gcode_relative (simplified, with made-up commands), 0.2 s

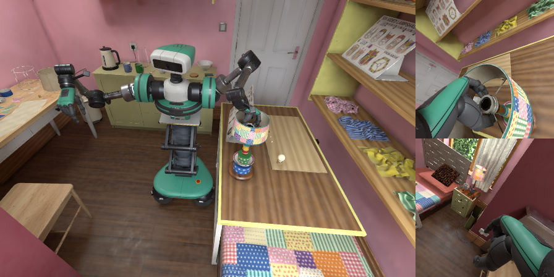R 417 -411 1149, 0 17 -99, 100 10 1, 39, tips 15 10 125, 15 83 126, 6 44 74, -10 40 66, -21 39 59. L 382 424 1123, -1 1 -100, 52 -85 -2, 46, tips 15 -16 124, 24 -77 126, 7 -78 125, -10 -40 66, -22 -39 59. Base. Camera 1189 237 1705, -77 -2 -64, -6 100 3

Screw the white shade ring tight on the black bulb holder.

T1 G91 G1 X0.0 Y0.0 Z0.0 A0.0 B0.0 C0.0 S38.8
T2 G91 G1 X-0.4 Y0.3 Z-0.4 A0.0 B0.1 C-1.4 S37.4
T2 M100 (thumb) 0.1 -4.9 0.0
T2 M100 (index) 0.1 4.8 0.0
T2 M100 (middle) 0.0 4.8 0.0
